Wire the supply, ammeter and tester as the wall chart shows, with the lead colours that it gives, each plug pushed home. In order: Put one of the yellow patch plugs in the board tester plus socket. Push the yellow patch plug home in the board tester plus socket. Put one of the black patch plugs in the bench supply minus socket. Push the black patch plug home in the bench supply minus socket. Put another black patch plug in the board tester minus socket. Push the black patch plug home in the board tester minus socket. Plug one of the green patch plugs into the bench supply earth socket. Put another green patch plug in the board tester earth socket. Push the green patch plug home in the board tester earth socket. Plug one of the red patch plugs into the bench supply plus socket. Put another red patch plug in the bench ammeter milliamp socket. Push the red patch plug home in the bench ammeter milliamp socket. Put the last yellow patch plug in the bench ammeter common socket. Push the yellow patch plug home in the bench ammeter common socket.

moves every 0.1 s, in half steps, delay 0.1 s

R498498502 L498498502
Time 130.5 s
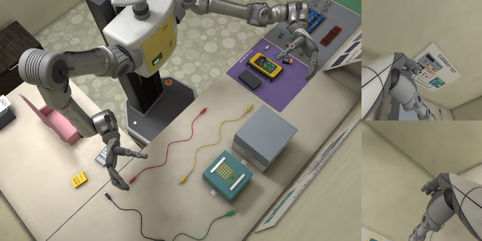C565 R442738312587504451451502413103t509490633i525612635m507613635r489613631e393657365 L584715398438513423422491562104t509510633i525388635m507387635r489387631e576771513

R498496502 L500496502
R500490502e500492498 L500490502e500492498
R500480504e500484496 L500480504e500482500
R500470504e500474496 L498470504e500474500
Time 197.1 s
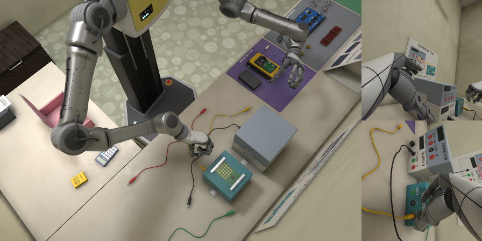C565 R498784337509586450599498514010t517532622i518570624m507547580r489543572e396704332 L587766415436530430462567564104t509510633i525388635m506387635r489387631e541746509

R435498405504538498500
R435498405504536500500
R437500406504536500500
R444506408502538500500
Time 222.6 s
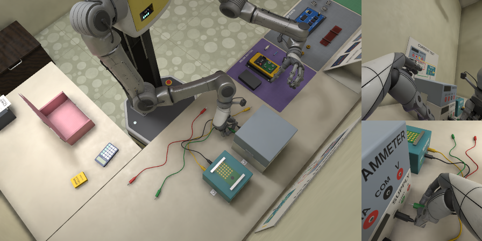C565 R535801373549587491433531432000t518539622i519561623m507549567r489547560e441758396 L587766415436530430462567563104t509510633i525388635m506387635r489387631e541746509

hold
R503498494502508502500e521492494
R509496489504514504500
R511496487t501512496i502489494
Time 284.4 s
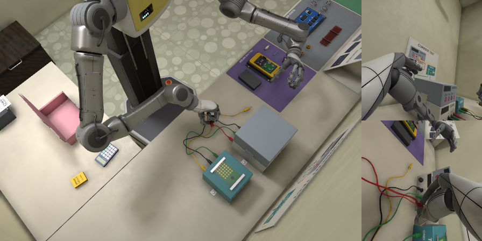C565 R514779376517589457593500536000t518540622i519563623m507548568r489547560e408724341 L587766415436530430462567564104t509510633i525388635m506387635r489387631e541746509

R596478549502462500500t504524488e606470488
R589488532502464500500t504524488e593464489
R575500509502468498500t504524488e573460489
R555514487502474498500t504524488e547464490
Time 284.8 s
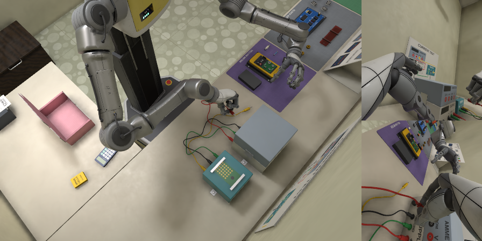C565 R534775386527589463580501559000t518540622i519563623m507548568r489547560e430719339 L587766415436530430462567564104t509510633i525388635m506387635r489387631e541747509

R534518475502480500500t504524488e531472493
R518514478502488500500t504524488e517480494
R507506487t504524488
Rt504523488i504480488
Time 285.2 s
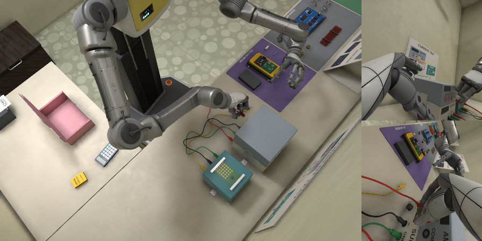C565 R543779383532589468571500571000t518540622i519563623m507548568r489547560e437713337 L587766415436530430462567564104t509510633i525388635m506387635r489387631e541746509

Rt503518491i503485492m500501499r500500499
Rt502512495i501491496
Rt502511495i501492496
hold
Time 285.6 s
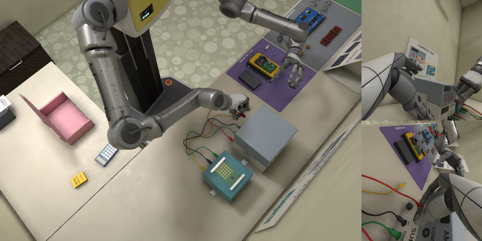C565 R544779382532589468571500571000t518540622i519563623m507549567r489547559e437713337 L587766415436530430462567564104t509510633i525388635m506387635r489387631e541746509

Rr500500501
hold
hold
hold
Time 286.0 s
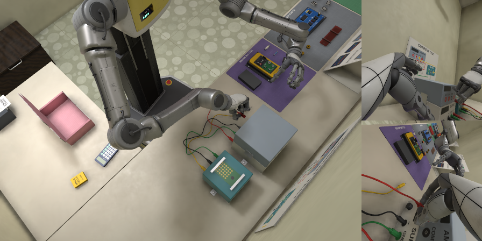C565 R544779382532589468571500571000t518540622i519563623m507549567r489547560e437713337 L587766415436530430462567564104t509510633i525388635m506387635r489387631e541746509

R496500502
hold
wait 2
R503498492502502500500
R507498487502504502500
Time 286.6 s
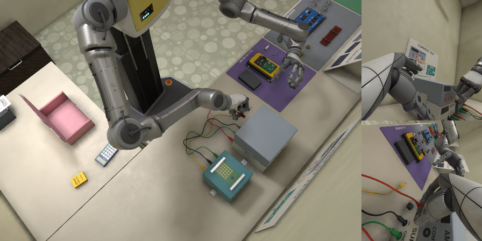C565 R543779382532589469571500571000t518540622i519563623m507549567r489547560e437713337 L587766415436530430462567564104t509510633i525388635m506387635r489387631e541746509

R507498487
R507500491
R507500493
R507498493
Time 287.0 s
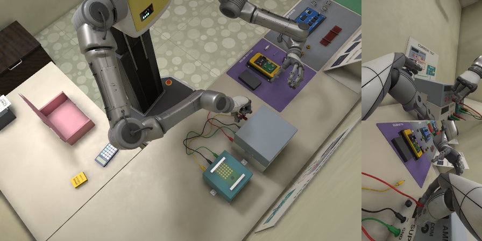C565 R545779379530590469572500570000t518540622i519563623m507549567r489547560e438712337 L587766415436530430462567564104t509510633i525388635m506387635r489387631e541746509

R507498493
R507496493500500500500t502512495i501490496m500499501
Rt503515493i502487494
R505498494t503517492i503485493
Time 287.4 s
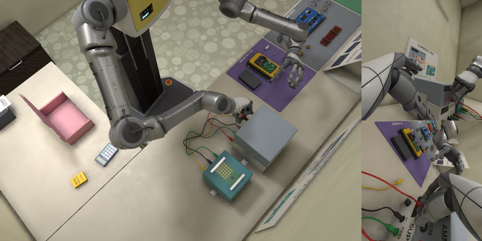C565 R547779378530590469572500570000t518540622i519563623m507549567r489547560e439711336 L587766415436530430462567563104t509510633i525388635m506387635r489387631e541746509

Rt503519491i503483491
Rt504521490i504481490
Rt504524488i504479488
Rt504524488
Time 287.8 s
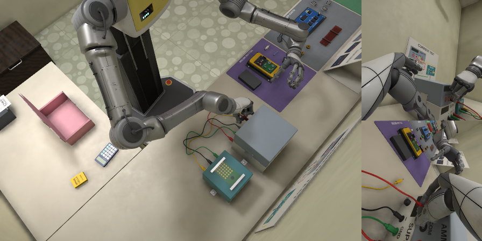C565 R547779378530590469572500570000t518541622i519563623m507548568r489547560e440710336 L587766415436530430462567563104t509510633i525388635m506387635r489387631e541746509

Rt502515494i502486494
Rt500502499i499497499
Rt500499500i499500500
Rt500499500i500501500
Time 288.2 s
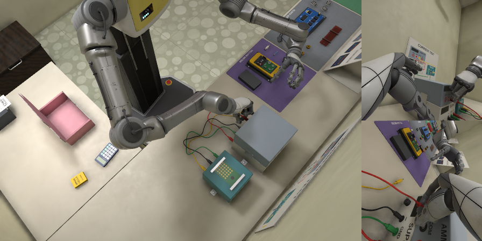C565 R547779378530590469572500570000t518540622i519563624m507548568r489547560e440710336 L587766415436530430462567564104t509510633i525388635m506387635r489387631e541746509

R498498498t500499500i500502500
Rt500499500
Rt499496500i499504500
hold
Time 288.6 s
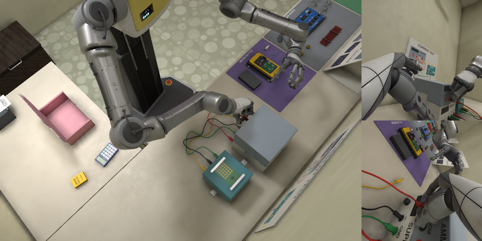C565 R547779377530590469572500570002t518538622i519566624m507548568r489547560e439710336 L587766415436530430462567564104t509510633i525388635m506387635r489387631e541746509

hold
Rt500498500i500499500m500499505r500498504
R498498502498500498500i500499500m500499506r500499505
R498500504491498491500m500500506r500499506
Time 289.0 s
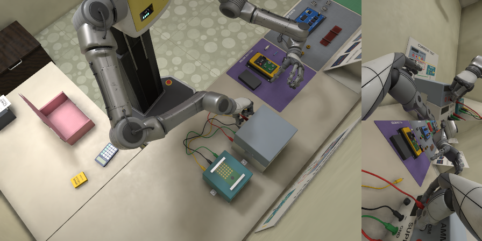C565 R547779377530590469572500570007t517535622i518568624m507548571r489546563e439710336 L587766415436530430462567564104t509510633i525388635m506387635r489387631e541746509

R497502508483496484500t500499500m499500507r500499506
R495504510482496482500
R495502506483498484500m500500502r500498504
R496500504491498489500m500500502
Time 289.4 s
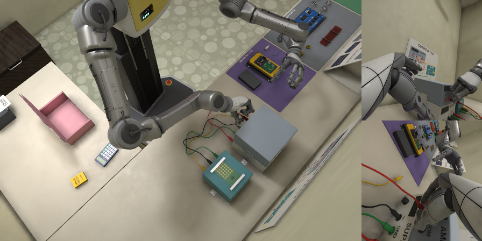C565 R547779378540583461570500571007t517534622i518568624m506547578r489545569e436717339 L587766415436530430462567564104t509510633i525388635m506387635r489387631e541746509

hold
Rm500500502
Rt500502500i500497500
Rt501504500i501495500
Rt501504500i501495500
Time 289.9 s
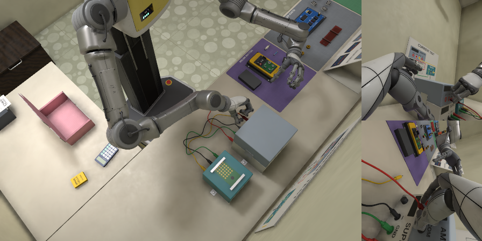C565 R547780378543581459570500572007t517534622i518568624m507547580r489543571e434720340 L587766415436530430462567564104t509510633i525388635m506387635r489387631e541746509

Rt501504500i501494500
Rt501504500i501494499
Rt500506498i501493496m500500499r500500499
Rt502515494i503485491m500500497r500500497
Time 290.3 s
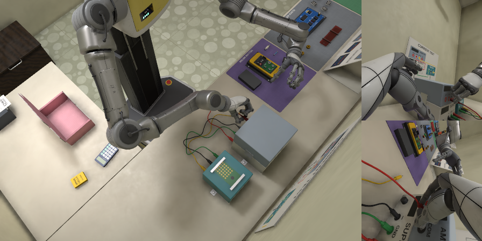C565 R547780378543581459570500572001t517537622i519563625m507547580r489543571e434720340 L587766415436530430462567564104t509510633i525388635m506387635r489387631e541746509

Rt502524489i504478485m500500496
Rt503524489r500500497
Rt503525489i503478486m500500497r500500497
Rt503524489m500500497r500500497
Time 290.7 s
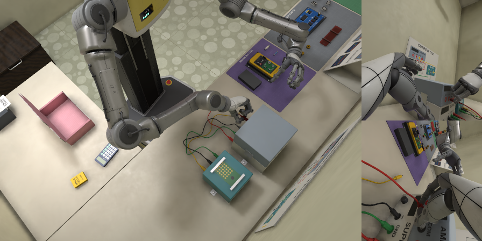C565 R547780378542581459570500571000t518539622i520561623m507547576r489543568e434720340 L587766415436530430462567564104t509510633i525388635m506387635r489387631e541746509

R500498502t503525489i504478487m500500497r500501497
Rt503525488m500500497r500501497
Rt503525488m500500497r500501497
R502496500t503525488m500500497r500501497
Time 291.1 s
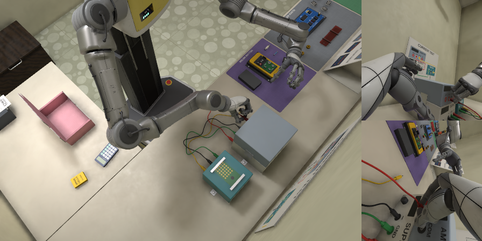C565 R547780378542581459570500572000t518538622i519561623m507547572r489544564e434720340 L587766415436530430462567564104t509510633i525388635m506387635r489387631e541746509

R504496500t503525488m500500497
R509496495t503525488m500501498r500501498
R515496489t503525488m500501498r500502499
R517496486t503525488m500501499
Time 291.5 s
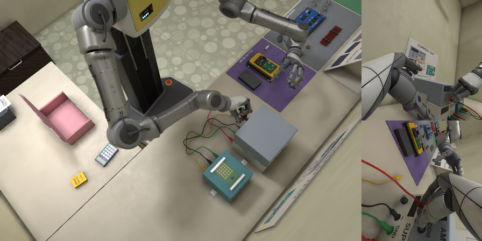C565 R547780378542581459570500571000t518538622i519561623m507547569r489545561e434720340 L587766415436530430462567564104t509510633i525388635m506387635r489387631e541746509

R517498486t503525488i505479487
R513498487t503525488
Rt503525489i505479487
R509498491498500500500t503525489
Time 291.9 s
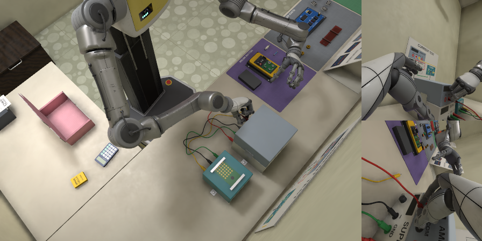C565 R549779377542581459570500572001t518538622i519561623m507548568r489547560e436719340 L587766415436530430462567563104t509510633i525388635m506387635r489387631e541746509

Rt503525489
Rt503525489
Rt503525489
R507498493t503525489
R502498498t503525489
R498498502t503525489
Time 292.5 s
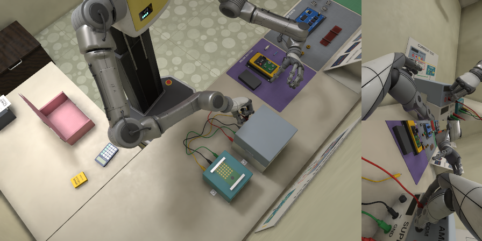C565 R549779377542581459570500571001t518538622i519560623m507548568r489547560e436719340 L587766415436530430462567563104t509510633i525388635m506387635r489387631e541746509

R496498504t503525489
Rt502516494i503486493
Rt500503499i500497499
Rt500499500i499500500
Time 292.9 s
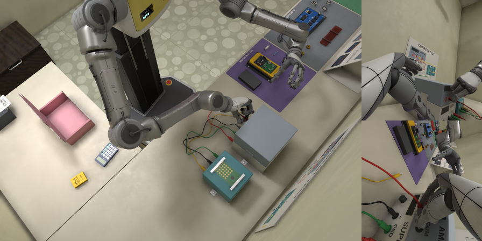C565 R549779377542581458570500571001t517537623i521560623m507548568r489547560e435719340 L587766415436530430462567564104t509510633i525388635m506387635r489387631e541746509

Ri499501500
Rt500499499i500501499
Ri500501499
Rt500496499i499504499
Rt499494500i498507500m500499505r500498504
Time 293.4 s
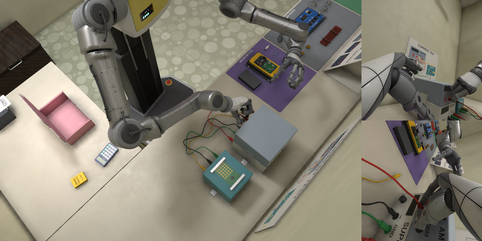C565 R549779377542581458570500572004t517535622i519563622m507548568r489547560e435719340 L587766415436530430462567564104t509510633i525388635m506387635r489387631e541746509

Rt499496500i499506501m500498508r500499505
Rt500499500m500498508r500499506
R498490502t500501500m500500507r500499506
R496474504i500501500
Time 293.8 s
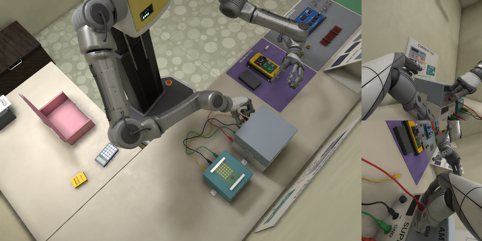C565 R549779378542581458570500572011t516531622i518569623m507546576r489545566e435719340 L587766415436530430462567564104t509510633i525388635m506387635r489387631e541746509

R489460511i500500501m500501503r500498504
R478458522t500503499i500497499m500500501r500499501
R472466525t500501500i499500500m500500501r500499501
R480482516i500501500
